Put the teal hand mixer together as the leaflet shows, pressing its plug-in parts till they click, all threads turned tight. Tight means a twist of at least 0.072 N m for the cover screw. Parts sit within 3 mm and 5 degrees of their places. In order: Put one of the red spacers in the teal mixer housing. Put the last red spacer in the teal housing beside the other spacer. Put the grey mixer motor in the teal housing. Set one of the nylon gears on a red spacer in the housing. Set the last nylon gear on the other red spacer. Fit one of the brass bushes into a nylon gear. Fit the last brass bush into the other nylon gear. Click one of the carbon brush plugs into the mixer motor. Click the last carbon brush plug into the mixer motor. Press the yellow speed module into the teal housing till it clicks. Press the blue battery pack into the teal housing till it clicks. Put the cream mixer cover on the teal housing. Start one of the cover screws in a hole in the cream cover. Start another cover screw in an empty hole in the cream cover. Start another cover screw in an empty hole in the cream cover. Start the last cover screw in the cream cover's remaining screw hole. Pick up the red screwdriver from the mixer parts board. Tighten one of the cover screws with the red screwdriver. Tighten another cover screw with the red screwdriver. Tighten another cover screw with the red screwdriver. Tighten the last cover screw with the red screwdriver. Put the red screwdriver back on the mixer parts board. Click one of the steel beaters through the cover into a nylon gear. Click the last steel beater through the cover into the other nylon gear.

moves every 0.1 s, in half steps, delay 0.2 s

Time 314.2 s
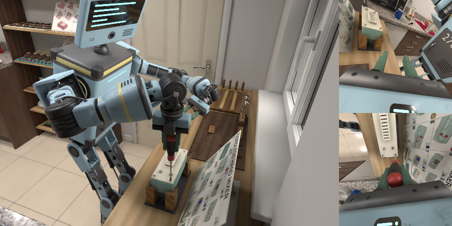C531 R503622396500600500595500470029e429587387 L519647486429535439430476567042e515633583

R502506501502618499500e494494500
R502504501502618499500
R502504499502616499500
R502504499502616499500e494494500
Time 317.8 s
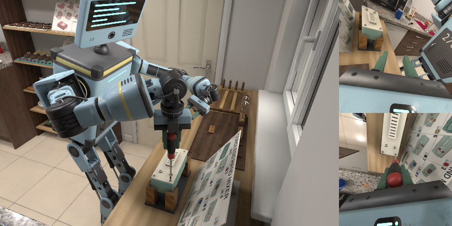C531 R503620396499600500598501520029e429587387 L520647486429535439430476567042e515632583

R500500500500394500500
R500508500500432500500
R500516500
R500512500
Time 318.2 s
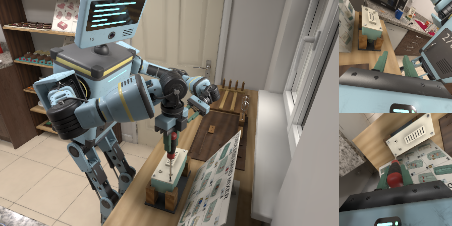C531 R503621396499600500555501584029e430588387 L520647486429535439430476567042e515633583

R500506500500500500500
hold
hold
R500506500500548500500e500494500
R500506500501594502500
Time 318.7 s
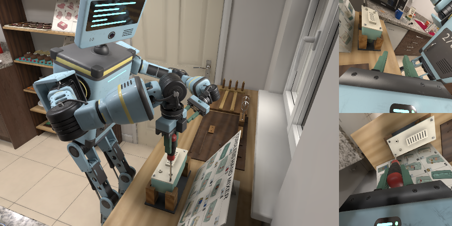C531 R503622396500600500551500586029e429589387 L519647486429535439430476567042e515633583

R500506500502612501500
R500506500502614499500e498498499
R500506500502614499500
R500506500502612501500e498494501
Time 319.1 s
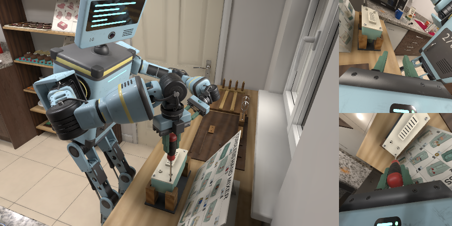C531 R503622396500600500589500546029e429589387 L519647486429535439430476567042e515633583

R501506502502614501500
R501506502502614501500
R501506502502612499500e498496499
R502506501502606499500
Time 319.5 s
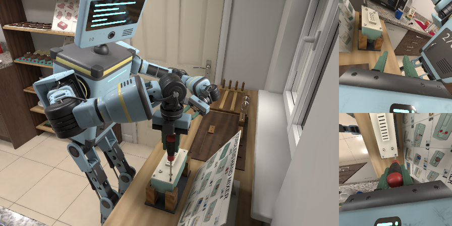C531 R503622396500600500593500464029e429587387 L520647486429535439430476567042e515632583

R502504501502568499500
hold
hold
hold
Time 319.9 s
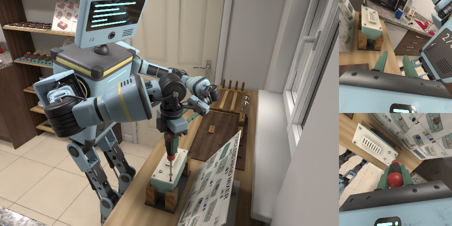C531 R502622396500600500548500413029e428587387 L519647486429535439430476567042e515633583

R501504502502550499500
R501504502502590499500e496494499
R501504502502568499500
hold
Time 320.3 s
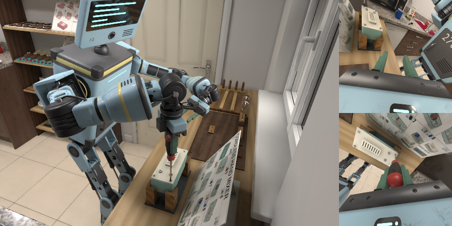C531 R502622396500600500534500406029e428587387 L519647486429535439430476567042e515633583

hold
hold
R502504499502550499500
R502504499502590499500
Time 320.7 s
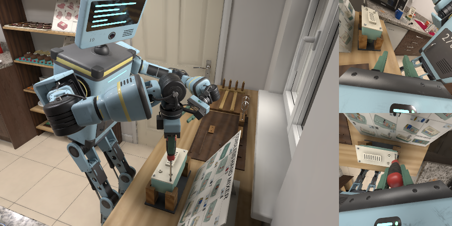C531 R502622396500600500505500400029e428586387 L519647486429535439430476567042e515633583

R502504501502568499500
hold
hold
hold
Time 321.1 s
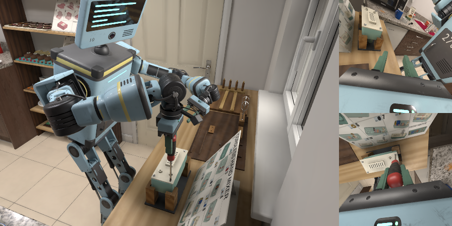C531 R502622396500600500467500405029e428586387 L519647486429535439430476567042e515633583

R502504499500526500500e496494501
R502504499500546500500
R500504500500534500500
hold
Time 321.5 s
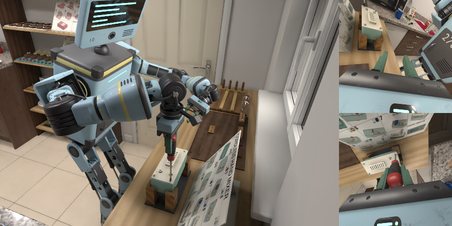C531 R502622396500600500461500408029e428585387 L520647486429535439430476567042e515633583

hold
hold
R502504499500492500500
R502500499500482500500
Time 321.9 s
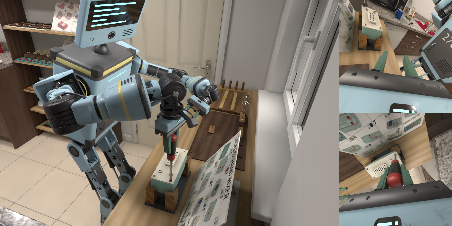C531 R502622396500600500445500416029e428585387 L520647486429535439430476567042e515633583

R500486500499484498500
R500472500499486498500
R498472501500454500500
R495484504500416500500e501492502
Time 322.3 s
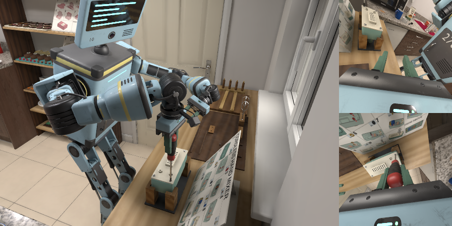C531 R503622396500600500452500412029e428585387 L520647486429535439430476567042e515633583

R490494503500398500500
R485498505500394500500
R481500506498392501500
R480500508498392501500e485506492
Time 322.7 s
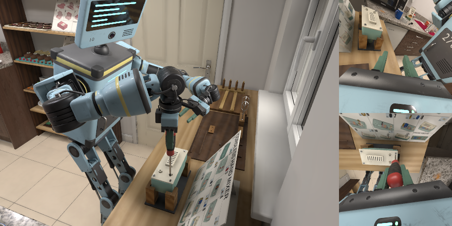C531 R501617396500600501504501400029e427584387 L520647486429535439430476567042e515633583

R478500509500394500500e481504491
R478500509500394500500e481506491
R475498508500394500500e481508491
R476502510500394500500e481508491
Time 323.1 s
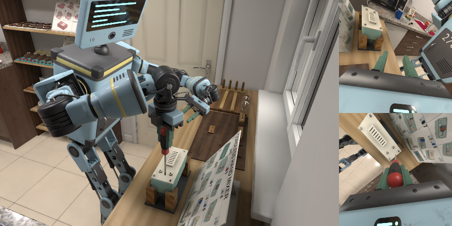C531 R497617398500600500575501434029e424586385 L520647486429535439430476567042e515633583

R478502509500394500500
R480500508498392501500
R481498508498392501500
R485500505500394500500e488504495
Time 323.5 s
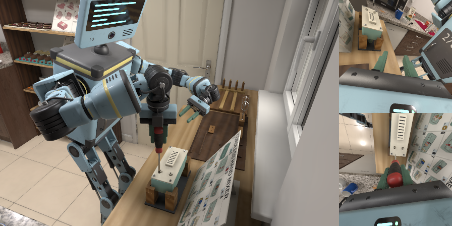C531 R492617399500600500600500498029e421587383 L520647486429535439430476567042e515633583

R490500503500394500500e487492498
R495498504500400500500e489492499
R497498503500438500500
R498500501500478500500
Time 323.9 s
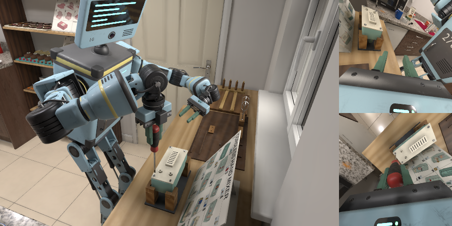C531 R488617401499600500563501578029e418588382 L520647486429535439430476567042e515633583

hold
hold
R500510500
R498520501
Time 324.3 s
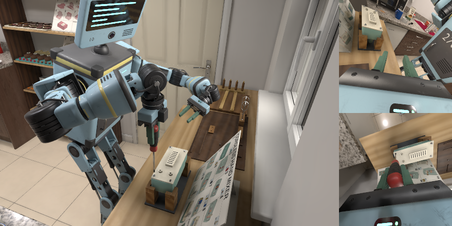C531 R488617401499600500538501592029e418588382 L520647486429535439430476567042e515633583

R498524499
R499518498
R500510500
R500506500
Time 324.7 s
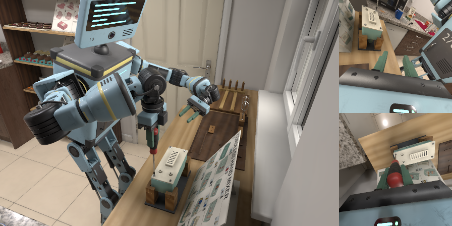C531 R488621401499600500539501592029e417589382 L520647486429535439430476567042e515633583

hold
hold
R499506498500548500500e496496499
R500506500500596500500
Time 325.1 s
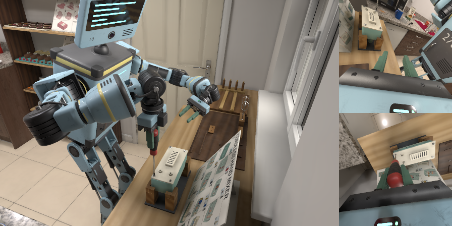C531 R488621401500600500539500592029e417590382 L520647486429535439430476567042e515632583

R500506500501614502500e496490501
R500504500501616502500
R500504500502618501500
R500504500502618499500
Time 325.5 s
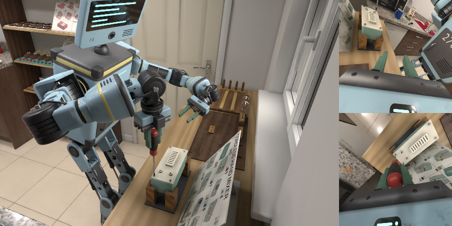C531 R488622401500600500582500557029e416588382 L519647486429535439430476567042e515633583

R500504500502616499500e496490501
R500502500502616501500
R502502499502618501500
R502502501500616500500
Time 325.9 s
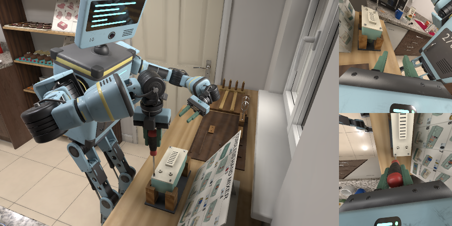C531 R487622401500600500596500473029e415587382 L519647486429535439430476567042e515633583

R501502502500616500500e496492501
R500502500502616499500
R502502499502616499500
R502502499502616499500e496490501
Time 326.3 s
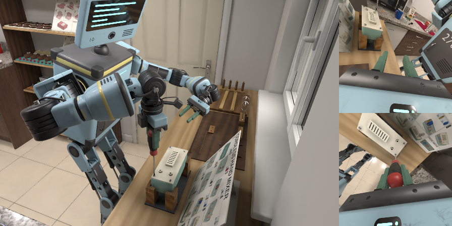C531 R487622401500600500541500409029e415586382 L520647486429535439430476567042e515633583

R502502499500616500500
R502502499500616500500
R502502499500616500500e496492501
R502502499499616498500
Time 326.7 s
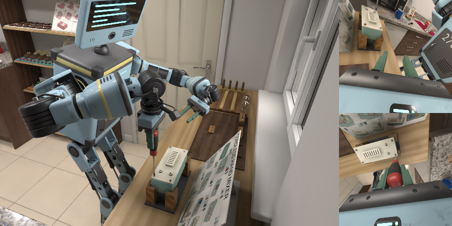C531 R487622401500600501466501406029e415584382 L519647486429535439430476567042e515633583

R500502500499616498500
R502502499499616498500e494488502
R501502498500616500500
R501500498500606500500
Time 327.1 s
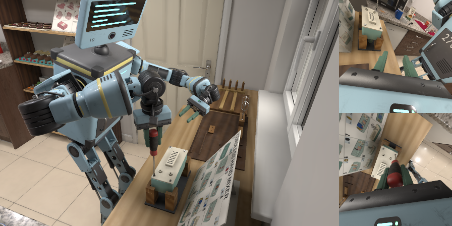C531 R487622401500600500403500476029e414583383 L520647486429535439430476567042e515633583

R501494498
R500486500498496499500
R500486500498440499500
R500494500500404500500e500500500
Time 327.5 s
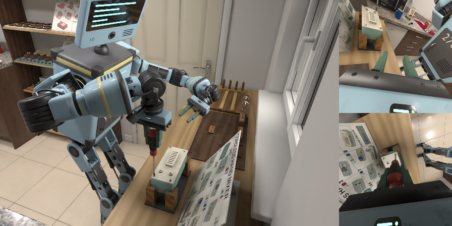C531 R488622401500600501410500543029e414581383 L520647486429535439430476567042e515633583

R500500500500390500500
R500498500500388500500
R500502500498386501500
R500500500498388499500e502502499
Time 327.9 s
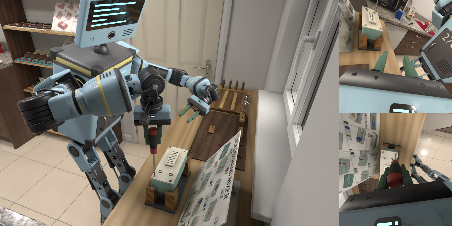C531 R488620401501600500401501483029e414581383 L520647486429535439430476567042e515632583

R500500500500388500500
R498498501500388500500
R500500500498386501500
R500500500498386501500e502504499
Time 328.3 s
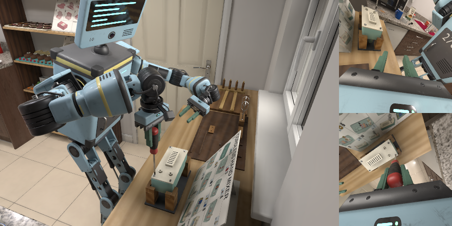C531 R488620401500600500448501415029e415583383 L520647486429535439430476567042e515633583

R500500500500388500500
R500500500499388498500
R500500500498388499500e502504499
R500500500498386501500
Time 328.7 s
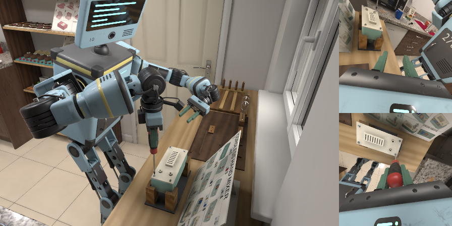C531 R488620401500600501530501405029e415585382 L520647486429535439430476567042e515633583

R500500500498386501500
R500502500500386500500e504508499
R500498500500388500500
R500498500500388500500e500500500
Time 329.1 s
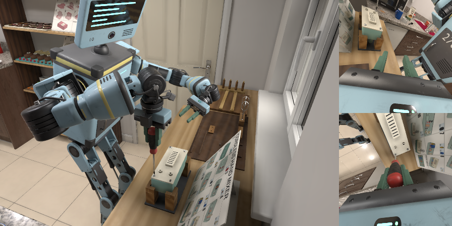C531 R488620401500600500592500461029e416587382 L520647486429535439430476567042e515633583

R500500500499386498500
R500500500499386498500
R500500500498388501500
R502500499498396501500e504504501
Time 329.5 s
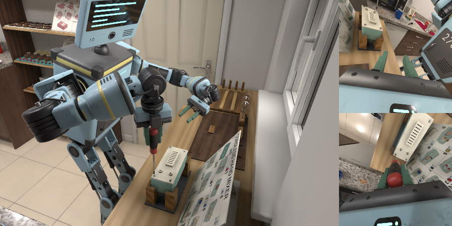C531 R488620401500600500590500544029e416587382 L520647486429535439430476567042e515633583

R500510500500434500500
R500516500
R500514500500496500500
hold
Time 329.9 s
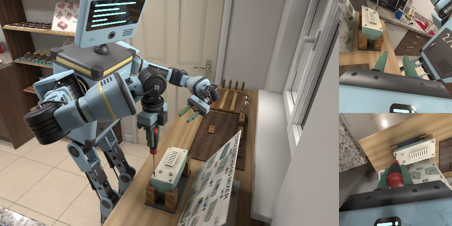C531 R488620401499600500543501590029e417589382 L520647486429535439430476567042e515632583

hold
R500504500500550500500
R499504498500598500500e498494501
R499504498501616502500
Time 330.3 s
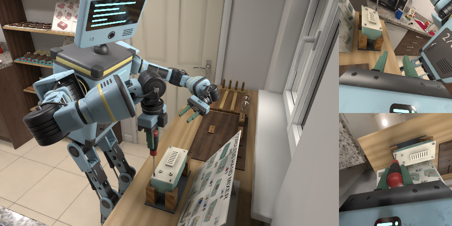C531 R488622401500600500538500592029e417590382 L520647486429535439430476567042e515632583

R500504500501616502500
R500504500500618500500e494492500
R500504500500618500500
R500504500502618499500
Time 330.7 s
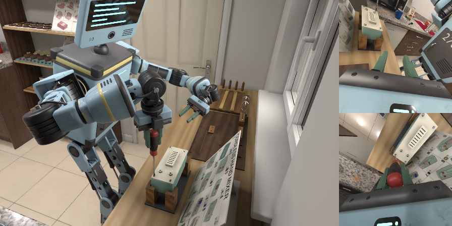C531 R488622401500600500593500538029e416589382 L520647486429535439430476567042e515632583

R500502500502618499500e494494500
R502502499502618499500
R502502499502618499500
R502502499502616499500e496492501
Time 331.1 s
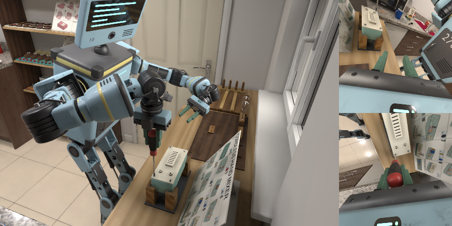C531 R487622401500600500588500453029e415587382 L520647486429535439430476567042e515633583

R502502499502616499500
R502502501500616500500
R502502501500616500500e496490501
R500502500499616498500
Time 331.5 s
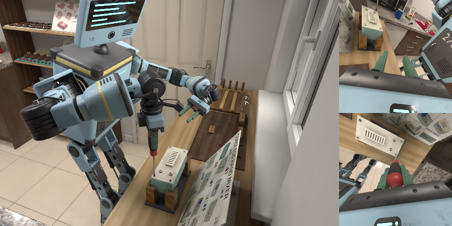C531 R487622401500600501520501402029e415586382 L520647486429535439430476567042e515632583

R500502500499616498500
R501502498501616498500e496492501
R501502498502616499500
R502502499500616500500
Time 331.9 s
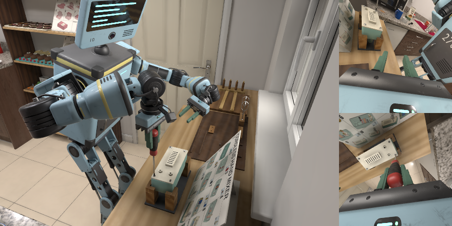C531 R487622401500600500446500416029e415584382 L519647486429535439430476567042e515633583

R502502499500616500500e499488502
R502502499500616500500
R501500498500606500500
R499494498
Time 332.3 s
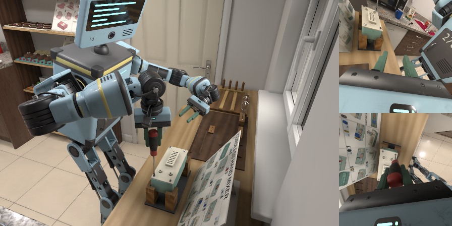C531 R488622401500600500400500498029e414582383 L520647486429535439430476567042e515633583

R499486498499496498500
R500486500498440499500
R501494502498404499500e500500500
R500500500498390501500
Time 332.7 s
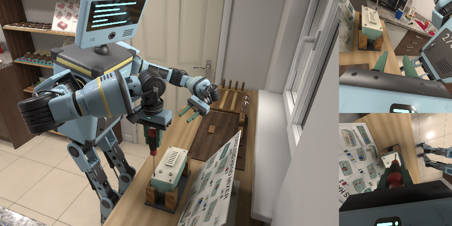C531 R488621401500600500408500539029e414581383 L520647486429535439430476567042e515633583

R500498500498388501500
R500502500500386500500
R500500500500386500500e499506498
R498500501498388501500
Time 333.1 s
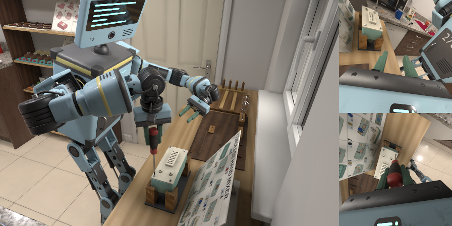C531 R488620401500600500407500463029e414583383 L520647486429535439430476567042e515632583

R500498500498388501500
R500500500498388501500e502504499
R500500500500386500500
R500500500500386500500
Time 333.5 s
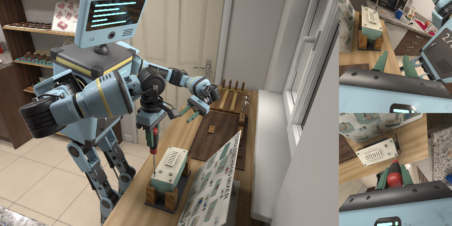C531 R488620401500600500467500406029e415585382 L520647486429535439430476567042e515633583

R500502500500388500500e502504499
R500500500498388499500
R500498500498386499500
R500500500498386501500
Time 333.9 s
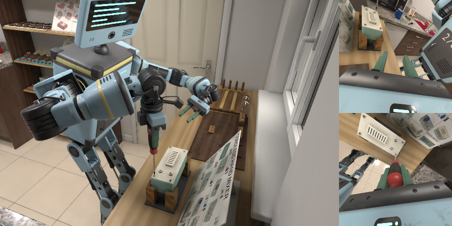C531 R488620401500600501550501413029e415586382 L520647486429535439430476567042e515633583

R500500500500388500500e502504499
R500500500500388500500
R500498500500386500500
R500500500498386501500e502506499
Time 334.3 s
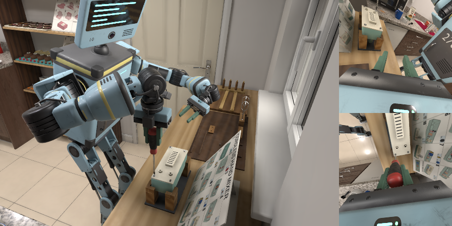C531 R488620401499600500598501481029e416587382 L520647486429535439430476567042e515633583

R500500500498386499500
R500498500499386498500
R500502500500394500500e502504499
R500510500500436500500
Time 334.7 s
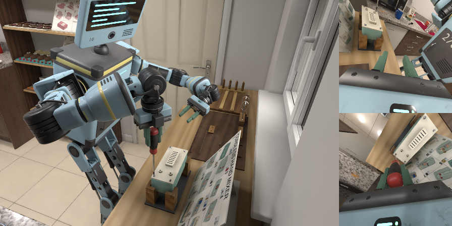C531 R488620401499600500585501553029e417589382 L520647486429535439430476567042e515632583

R500516500500478500500
R500512500500496500500
hold
hold
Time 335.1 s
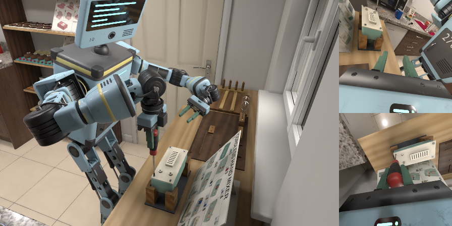C531 R488621401500600500539500592029e417590381 L520647486429535439430476567042e515633583

R500504500500548500500
R500504500501598502500e498494501
R499504498502616501500
R500504500502618501500
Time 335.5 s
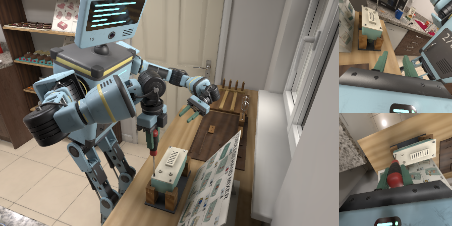C531 R488622401500600500551500586029e417590381 L520647486429535439430476567042e515633583

R500504500500618500500e498496501
R500504500500618500500
R500504500502616499500e496490501
R502502499502616501500
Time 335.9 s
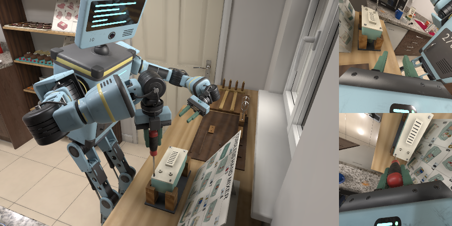C531 R488622401500600500596500527029e416589382 L520647486429535439430476567042e515633583

R502502499502618501500
R500502500502616499500e498494501
R501502502500616500500
R501502502500616500500
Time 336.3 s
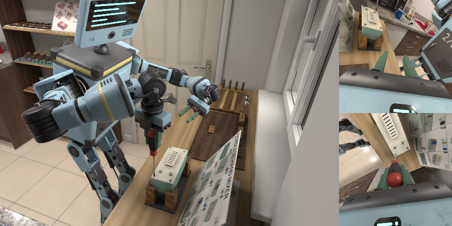C531 R488622401499600500582501443029e416588382 L519647486429535439430476567042e515633583

R502502499502616499500e494494500
R502502499502616499500
R502502499500616500500e494488502
R502502499499616498500
